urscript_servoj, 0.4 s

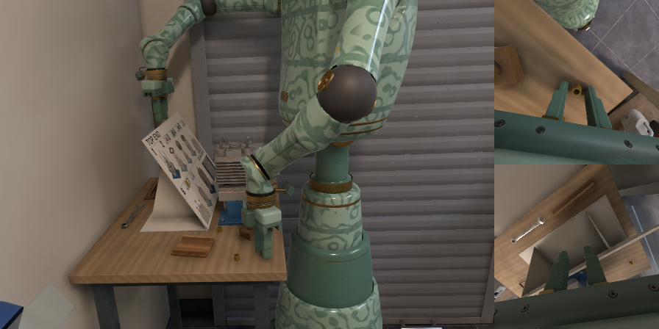R joints 98 40 -128 88 -101 68 -119, 478 -274 271, 0 0 -100, -58 -82 0, 24. L joints 36 39 -94 90 58 -66 99, 271 213 15, 0 0 -100, -20 98 0, 27. Torso joints 535. Base. Camera 461 979 485, -20 -93 -31, -97 22 -4
servoj([1.7166, 0.6950, -2.2266, 1.5406, -1.7609, 1.1787, -2.0732]) # right
rq_move(200) # right
servoj([0.6223, 0.6881, -1.6398, 1.5785, 1.0072, -1.1541, 1.7192]) # left
rq_move(192) # left
set_torso([0.535])
set_base([0.000, 0.000, 0.0000])

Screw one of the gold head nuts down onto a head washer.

servoj([0.6218, 0.6852, -1.6401, 1.5753, 1.0078, -1.1540, 1.7186]) # left
rq_move(232) # left
